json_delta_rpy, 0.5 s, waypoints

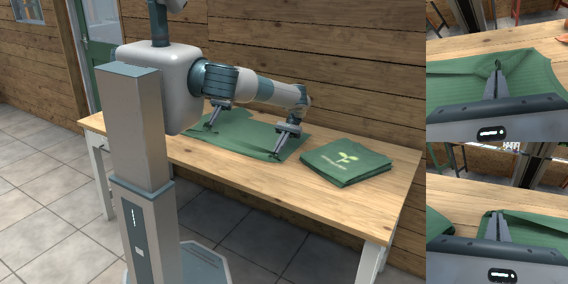R 506 -252 836, -88 0 -47, 0 100 0, 4. L 575 194 844, -80 -1 -60, -1 100 0, 5. Base. Camera -791 -862 1648, 70 53 -47, 59 -80 -3

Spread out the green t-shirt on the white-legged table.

{"right": {"position": {"x": 7.2, "y": -0.1, "z": -2.2}, "rotation": {"roll": 0.0, "pitch": 0.2, "yaw": 0.1}, "grip": 0.05}, "left": {"position": {"x": 5.8, "y": -1.6, "z": 1.4}, "rotation": {"roll": 0.1, "pitch": -1.2, "yaw": -0.5}, "grip": 0.05}}
